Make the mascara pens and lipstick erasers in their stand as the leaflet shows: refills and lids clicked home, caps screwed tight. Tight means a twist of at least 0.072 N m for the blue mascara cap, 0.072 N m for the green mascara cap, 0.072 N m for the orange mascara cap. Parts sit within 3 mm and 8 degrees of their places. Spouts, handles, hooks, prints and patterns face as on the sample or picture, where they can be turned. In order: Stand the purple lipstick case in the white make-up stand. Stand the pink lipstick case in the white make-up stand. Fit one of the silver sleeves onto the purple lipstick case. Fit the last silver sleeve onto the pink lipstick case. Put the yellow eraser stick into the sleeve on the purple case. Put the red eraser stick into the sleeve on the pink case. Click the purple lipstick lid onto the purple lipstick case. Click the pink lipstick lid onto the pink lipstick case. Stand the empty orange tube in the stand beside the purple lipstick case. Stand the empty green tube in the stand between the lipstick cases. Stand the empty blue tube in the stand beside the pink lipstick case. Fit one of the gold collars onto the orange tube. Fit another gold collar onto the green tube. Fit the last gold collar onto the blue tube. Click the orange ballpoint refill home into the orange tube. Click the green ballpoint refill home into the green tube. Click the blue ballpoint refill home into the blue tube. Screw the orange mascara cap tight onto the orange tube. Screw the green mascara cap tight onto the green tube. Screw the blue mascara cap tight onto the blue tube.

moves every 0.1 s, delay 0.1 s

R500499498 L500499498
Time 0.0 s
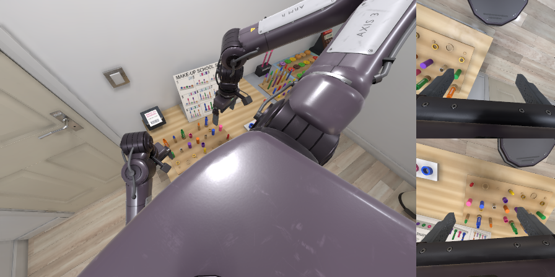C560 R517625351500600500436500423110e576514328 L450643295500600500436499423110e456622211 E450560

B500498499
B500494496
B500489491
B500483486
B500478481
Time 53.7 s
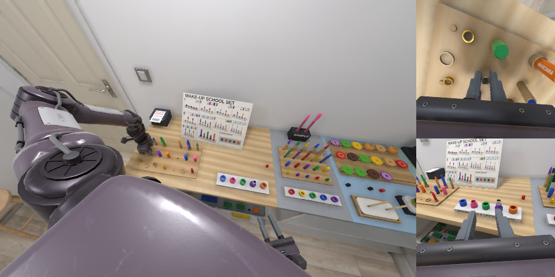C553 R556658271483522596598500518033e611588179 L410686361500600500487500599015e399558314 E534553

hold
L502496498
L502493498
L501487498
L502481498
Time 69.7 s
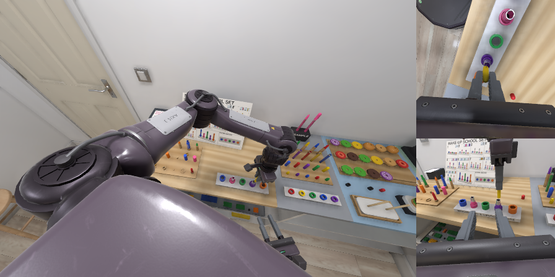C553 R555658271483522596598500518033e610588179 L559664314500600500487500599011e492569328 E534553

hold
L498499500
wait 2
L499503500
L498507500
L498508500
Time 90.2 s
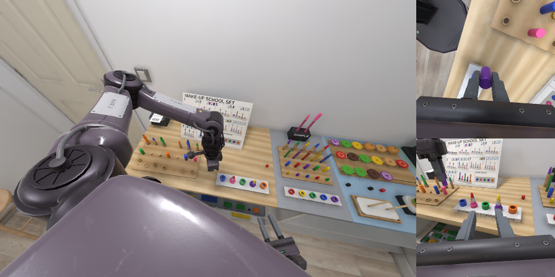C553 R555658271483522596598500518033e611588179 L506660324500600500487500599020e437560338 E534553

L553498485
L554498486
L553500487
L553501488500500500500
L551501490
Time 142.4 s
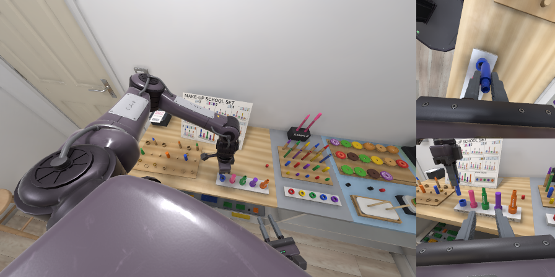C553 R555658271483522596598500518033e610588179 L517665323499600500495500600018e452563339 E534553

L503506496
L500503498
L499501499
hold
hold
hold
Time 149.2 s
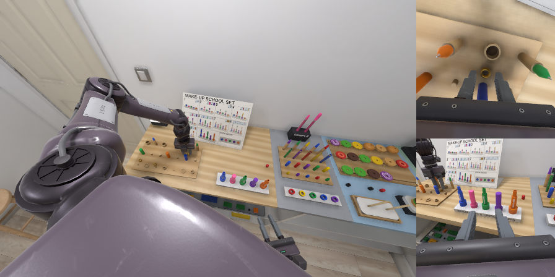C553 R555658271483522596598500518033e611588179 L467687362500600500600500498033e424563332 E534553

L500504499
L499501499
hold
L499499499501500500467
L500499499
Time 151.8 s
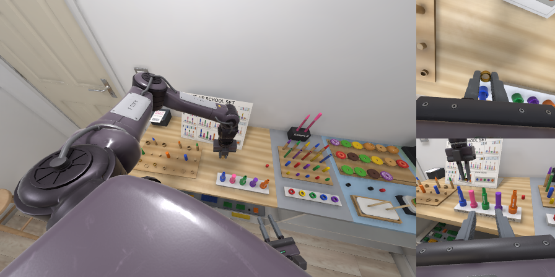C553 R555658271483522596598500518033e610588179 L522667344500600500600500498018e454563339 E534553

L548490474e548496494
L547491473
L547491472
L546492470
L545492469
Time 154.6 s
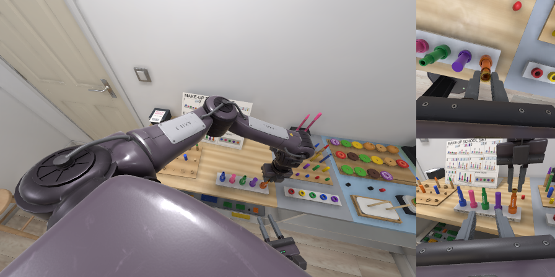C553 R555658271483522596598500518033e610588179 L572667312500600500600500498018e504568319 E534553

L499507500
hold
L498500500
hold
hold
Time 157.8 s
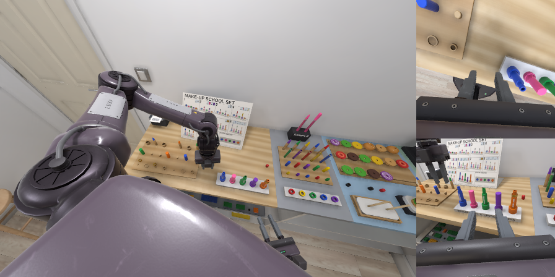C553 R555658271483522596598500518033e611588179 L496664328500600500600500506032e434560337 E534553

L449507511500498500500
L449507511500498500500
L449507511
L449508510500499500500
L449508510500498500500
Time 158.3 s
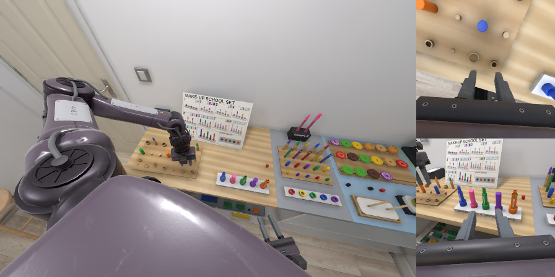C553 R555658271483522596598500518033e611588179 L468668334500600500600500509032e409558324 E534553

L449508510501498500500
L449509511501498500500
L450510510
L451511511500499500500
L453513510500498500500
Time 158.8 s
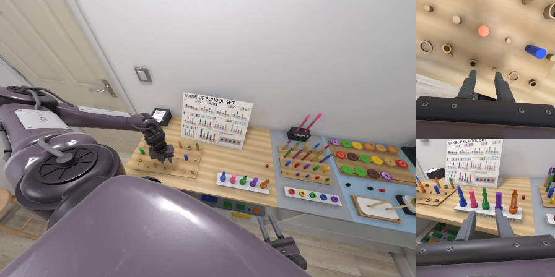C553 R556658272483522596598500518033e611588180 L443673340500600500599500512032e395555309 E534553

L456514508
L464515506501498501500
L474516504
L484514503500499500500
L493511501500499500500
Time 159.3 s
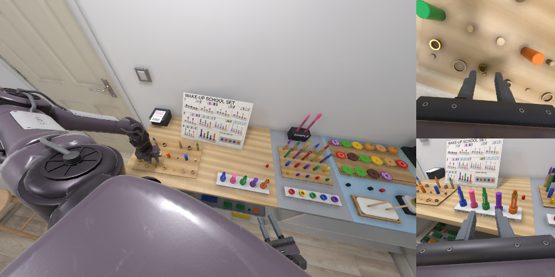C553 R556658272483522596598500518033e611588180 L420683344500600500599500515032e393554306 E534553

L498506499
L500502499
hold
hold
L500499499500499500500
hold
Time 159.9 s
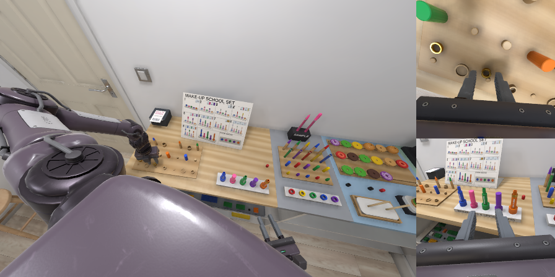C553 R556658272483522596598500518033e611588179 L419685345500600500599500516032e394555308 E534553

hold
hold
L501498498
L502498498
hold
hold
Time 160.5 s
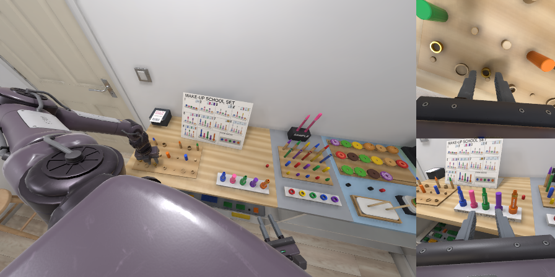C553 R556658272483522596598500518033e611588179 L419685344500600500599500517032e394555308 E534553

L501499499
hold
L500500499
L500505498
L500510497
L500510498
L500508498
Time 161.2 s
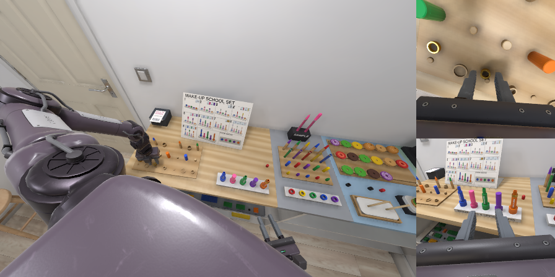C553 R556658272483522596598500518033e611588180 L420688344500600500599500517032e395556310 E534553

L500505498
hold
hold
L501498499501500500468
hold
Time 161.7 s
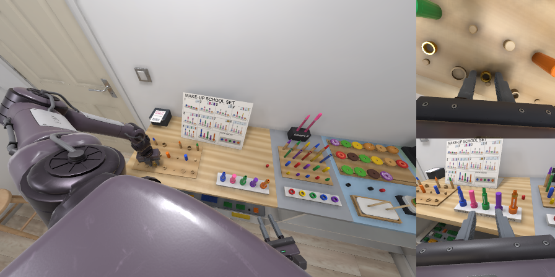C553 R556658272483522596598500518033e611588179 L419690344500600500599500517032e396557311 E534553

L500499499500500500500
hold
hold
hold
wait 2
L500494499
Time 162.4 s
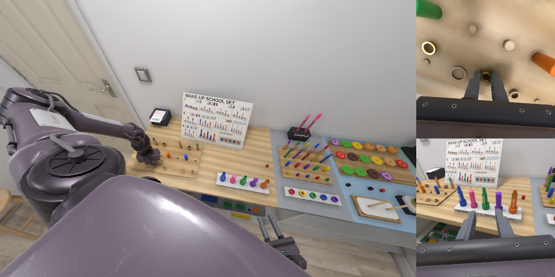C553 R556658272483522596598500518033e611588179 L420690344500600500599500517018e396557311 E534553

L502488499
L509481497
L519475495
L533474492
L544478489
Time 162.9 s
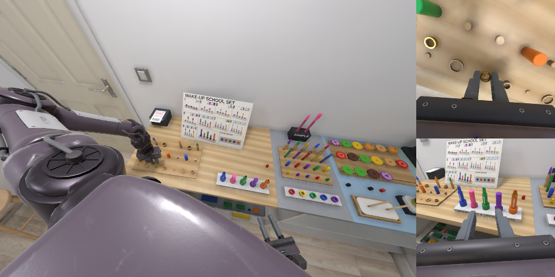C553 R556658272483522596598500518033e611588179 L424683343500600500599500517018e394554307 E534553

L550482487
L553485487
L553486487
L552487487
L552489487e527507528
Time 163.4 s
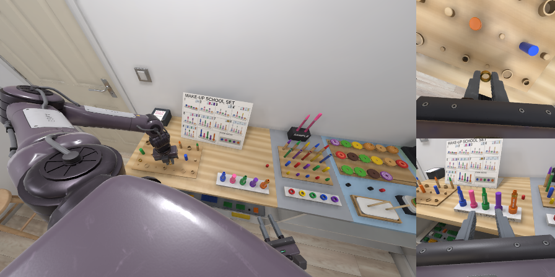C553 R556658272483522596598500518033e611588179 L450673338500600500599500517018e398556313 E534553

L553490487
L553489488
L552490486
L552491487
L553491487
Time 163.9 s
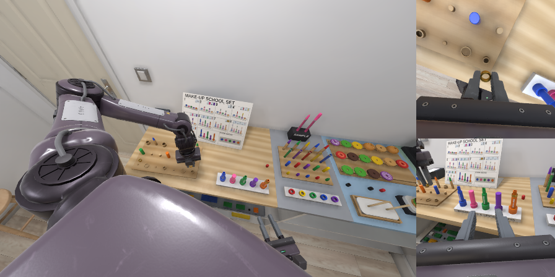C553 R555658271483522596598500518033e611588179 L479667331500600500599500517018e415561328 E534553

L553491487e553505521
L553491487
L552492488500500500500
L552492487
L553493487
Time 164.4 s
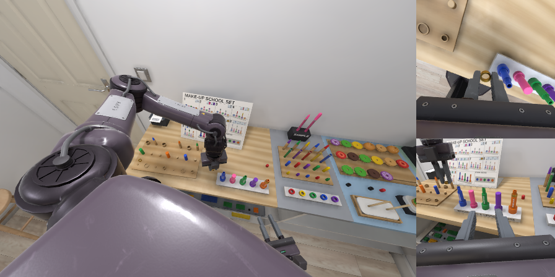C553 R555658271483522596598500518033e611588179 L509662325500600500599500517018e442564338 E534553

L553494488
L549495488
L545496489e549495493
L537500491e544490492
L528502494500500500500e532494492
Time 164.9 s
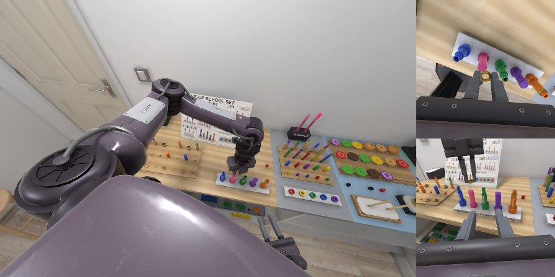C553 R555658271483522596598500518033e610588179 L537660319500600500599500517018e470565337 E534553

L516504496
L507505498
L501504499
L499501500
hold
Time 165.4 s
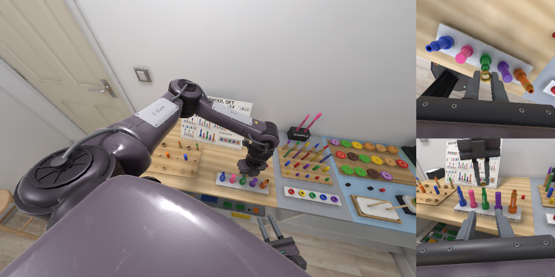C553 R555658271483522596598500518033e610588179 L546662317500600500599500517018e480565335 E534553

hold
hold
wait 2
L497500501
hold
L497499500
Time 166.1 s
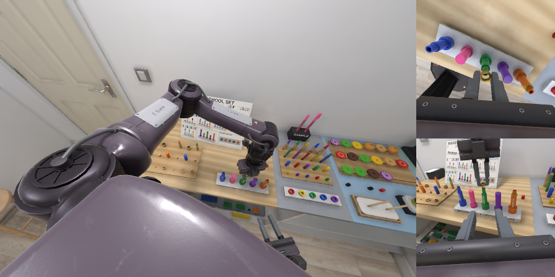C553 R555658271483522596598500518033e610588179 L546662317500600500599500517018e480565335 E534553

L498499499
hold
L499501499
L499505499
L499507499
L499508499
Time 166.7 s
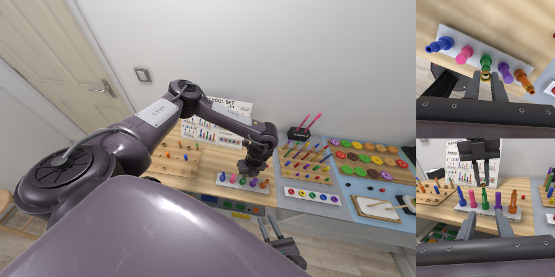C553 R555658271483522596598500518033e610588179 L545663317500600500599500517018e480566335 E534553

L499509499
L498510499
L498510500
L499509500
L499506500
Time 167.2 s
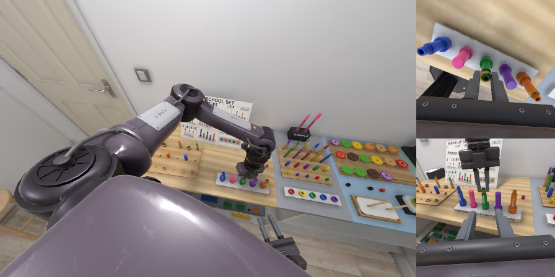C553 R555658271483522596598500518033e610588179 L545669317500600500599500517018e481568334 E534553

hold
hold
L498501500500500500514
hold
hold
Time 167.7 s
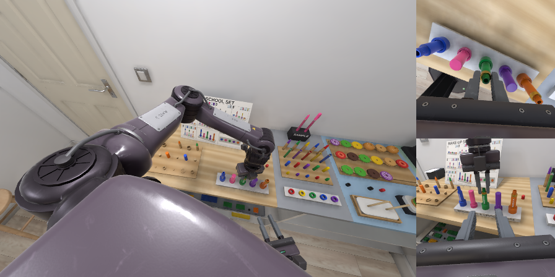C553 R555658271483522596598500518033e610588180 L546670317500600500599500517019e481569333 E534553

hold
L499497500
L498494499
L498490499
L499485500
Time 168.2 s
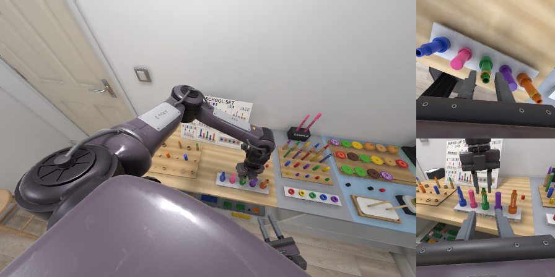C553 R555658271483522596598500518033e610588179 L545669317500600500599500517032e481569333 E534553

L495481501
L486479503
L473482506
L458490509
L449496511
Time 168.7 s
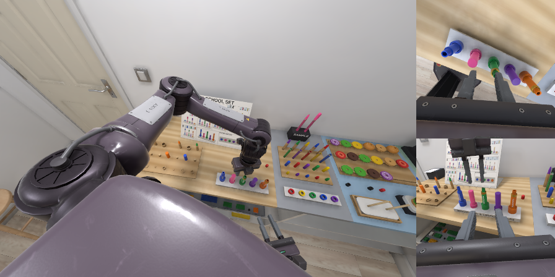C553 R555658271483522596598500518033e610588179 L537660319500600500599500517032e473564337 E534553

L446500512e451491507
L445503512
L445505511
L445506511
L446506512
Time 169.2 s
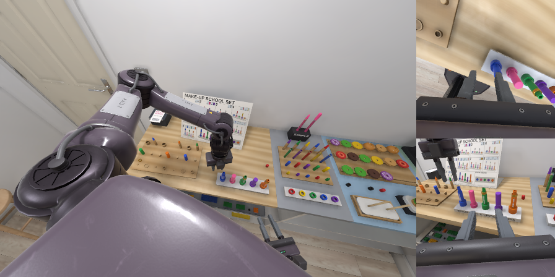C553 R555658271483522596598500518033e610588179 L508661325500600500599500517032e446561339 E534553

L446507512
L446507512
L446507512
L447508511
L447508511
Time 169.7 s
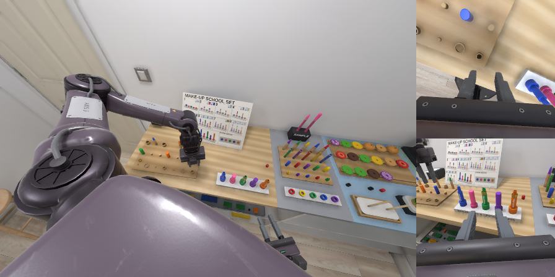C553 R555658271483522596598500518033e611588179 L482665331500600500599500517032e417559329 E534553

L447508512
L447508512
L447509512
L447509512501500499500
L447509511
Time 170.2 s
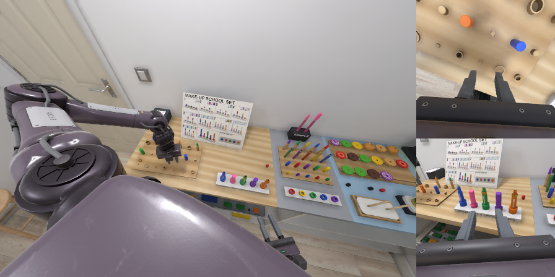C553 R556658272483522596598500518033e611588179 L452670338499600500599501517032e398556314 E534553

L447509512
L447509512
L448510512
Re500500501 L448511511e495500491
L449511511
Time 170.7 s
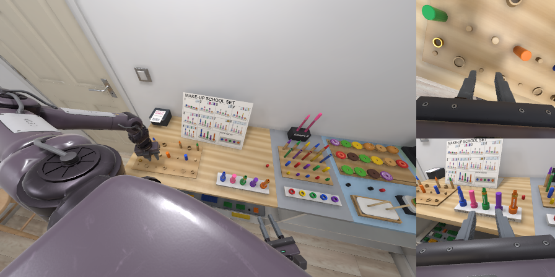C553 R556658272483522596598500518033e611588180 L420676345500600500599500517032e391552303 E534553

L452511511
L458512508
L467511507
L477510504
L488508502
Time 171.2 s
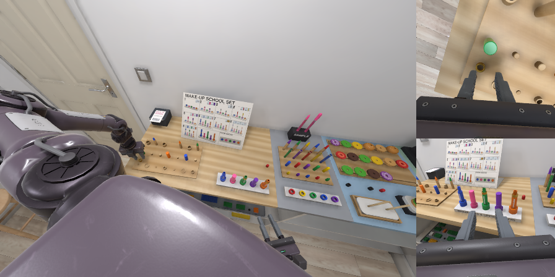C553 R556658272483522596598500518033e611588180 L397683351500600500599500517032e392554304 E534553

L495505500
L499502499
hold
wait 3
L501499499
L502499498
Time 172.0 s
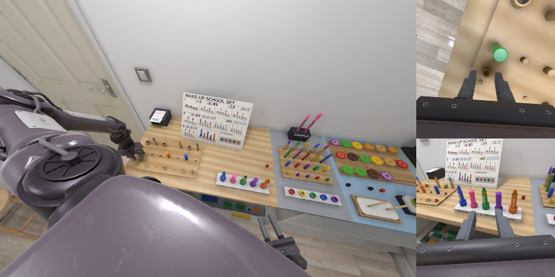C553 R556658272483522596598500518033e611588180 L395685351500600500599500517032e393555306 E534553

hold
hold
L500504499
L500509499
L501510499
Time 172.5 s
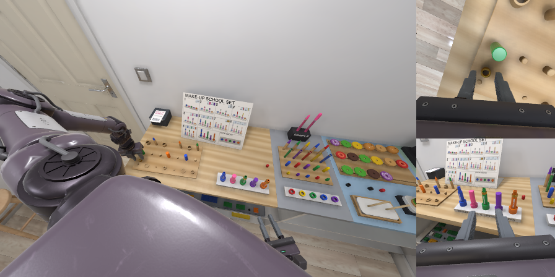C553 R556658272483522596598500518033e611588180 L395686351500600500599500517032e393555307 E534553

L500508498
L501504498
hold
hold
L500499499500500500468
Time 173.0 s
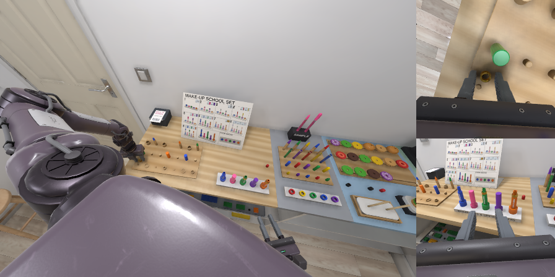C553 R556658272483522596598500518033e611588179 L396690351500600500599500517032e395556309 E534553

hold
hold
hold
hold
hold
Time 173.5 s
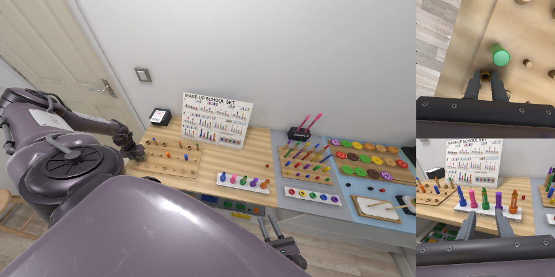C553 R556658272483522596598500518033e611588180 L396690351500600500599500517018e396556310 E534553

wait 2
L500494499
L502489498
L509484497
L519482495
L533481491
